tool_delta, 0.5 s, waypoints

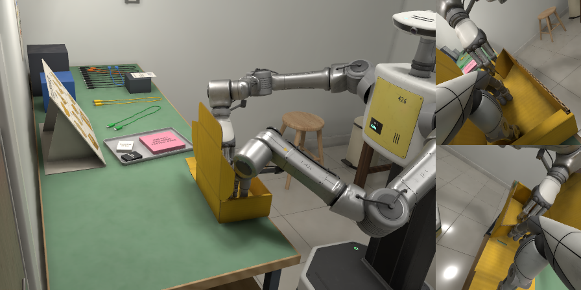R 71 662 1224, -2 99 14, 19 14 -97, 104, tips 9 -10 133, 25 111 135, 7 113 135, -11 113 132. L 104 690 1030, -1 100 2, 29 2 -96, 50, tips 13 -18 134, 25 -84 136, 6 -84 136, -11 -84 131. Base. Camera 1510, 3 44 90, 100 -7 0

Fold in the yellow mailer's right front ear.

R527526497500499494500t500500501i500503499m499500500r500500500 L500502511503501500505t499505501i500500500m500500500r500500500 B500500500
